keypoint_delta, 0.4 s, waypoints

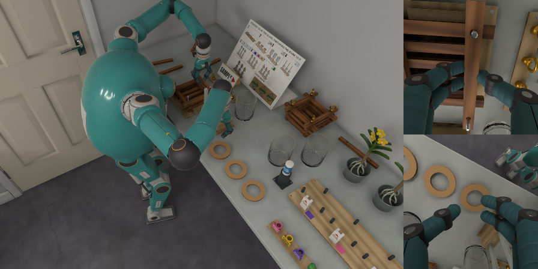R 76 972 796, 0 100 -1, -88 0 47, 25, tips 0 -22 146, 12 21 147, -12 20 146. L 10 1078 1242, -2 100 -1, 84 2 54, 12, tips 0 15 144, 12 -13 146, -12 -14 146. Base. Camera 1178, 1 78 63, 100 -1 0

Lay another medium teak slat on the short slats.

R500500500496499502504499498t500501500i500500500m500500500 L500520500490500494509501506t500475487i500520491m500520491 B500500500
